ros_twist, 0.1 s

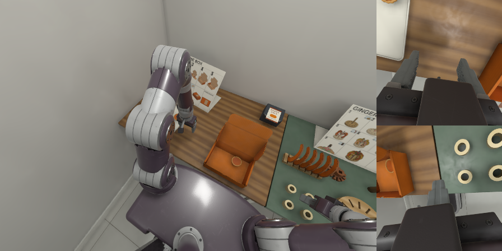R 298 -352 171, 37 31 -88, 2 -94 -33, 0. L 377 258 133, 9 1 -100, 4 -100 -1, 70. Base. Camera 2 35 838, 46 27 -84, 50 -87 0

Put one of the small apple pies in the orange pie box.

right_twist: {linear: {x: 0.002, y: -0.004, z: -0.002}, angular: {x: 0.00, y: 0.00, z: 0.00}}
right_gripper: {position: 0.000}
left_twist: {linear: {x: -0.015, y: 0.129, z: -0.002}, angular: {x: 0.00, y: -0.20, z: 0.69}}
left_gripper: {position: 0.070}
cmd_vel: {linear: {x: 0.000, y: 0.000}, angular: {z: 0.00}}
